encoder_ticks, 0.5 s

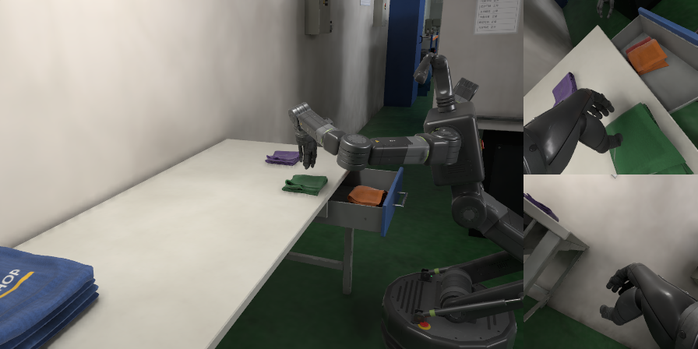R joints 49 111 -99 124 -85 -57 165, 367 -469 739, 71 2 -71, 71 0 71, 34, tips 15 22 124, 21 72 126, 4 72 125, -12 71 122, -27 74 109. L joints 108 43 -79 83 110 -87 -46, 557 192 873, -1 21 -98, -2 98 21, 44, tips 15 -17 124, 21 -77 125, 4 -76 126, -12 -77 122, -27 -79 109. Torso joints 129. Base. Camera 67 1734 1405, 39 -86 -33, -92 -40 -3
2601,3313,920,3459,1076,1404,3930,34,15,22,124,21,72,126,4,72,125,-12,71,122,-27,74,109,3282,2535,1149,2992,3296,1061,1522,44,15,-17,124,21,-77,125,4,-76,126,-12,-77,122,-27,-79,109,129,0,0,2048

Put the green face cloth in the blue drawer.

2601,3313,921,3459,1076,1404,3930,35,15,23,124,21,72,126,4,72,125,-12,71,121,-27,74,109,3241,2551,1143,3019,3271,1101,1528,44,15,-17,124,21,-76,125,4,-76,126,-12,-76,122,-27,-79,109,129,0,0,2048
